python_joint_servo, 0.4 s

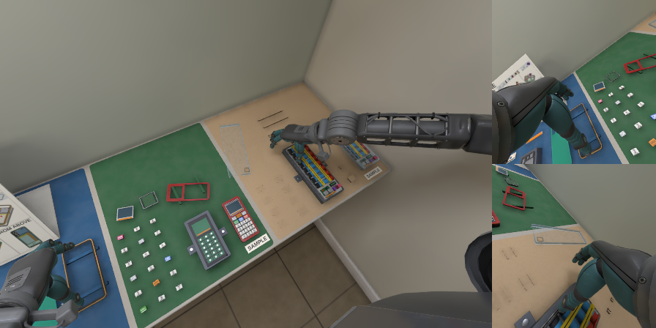R joints 15 74 -50 114 42 -31 27, 440 -312 875, 1 1 -100, 91 42 2, 87, tips 15 -3 125, 24 97 126, 6 101 126, -10 40 66. L joints -31 46 9 142 26 -71 32, 367 312 980, 0 1 -100, -100 0 0, 96, tips 15 12 123, 21 -106 124, 4 -106 125, -13 -107 122. Torso joints 451. Base. Camera 184 50 1499, 39 -30 -87, -51 -86 7
right.servo_j([0.257, 1.288, -0.872, 1.990, 0.735, -0.543, 0.466])
right.gripper.move(0.087)
right.move_thumb(0.015, -0.003, 0.125)
right.move_index(0.024, 0.097, 0.126)
right.move_middle(0.006, 0.101, 0.126)
right.move_ring(-0.010, 0.040, 0.066)
left.servo_j([-0.534, 0.807, 0.158, 2.478, 0.452, -1.238, 0.557])
left.gripper.move(0.096)
left.move_thumb(0.015, 0.012, 0.123)
left.move_index(0.021, -0.106, 0.124)
left.move_middle(0.004, -0.106, 0.125)
left.move_ring(-0.013, -0.107, 0.122)
torso.move(0.451)
base.move(0.000, 0.000, 0.000)

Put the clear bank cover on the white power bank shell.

right.servo_j([0.620, 0.943, -1.027, 1.658, 1.306, -0.724, -0.443])
right.gripper.move(0.080)
right.move_thumb(0.015, -0.004, 0.125)
right.move_index(0.024, 0.098, 0.126)
right.move_middle(0.006, 0.100, 0.125)
left.servo_j([-0.534, 0.807, 0.159, 2.477, 0.453, -1.237, 0.557])
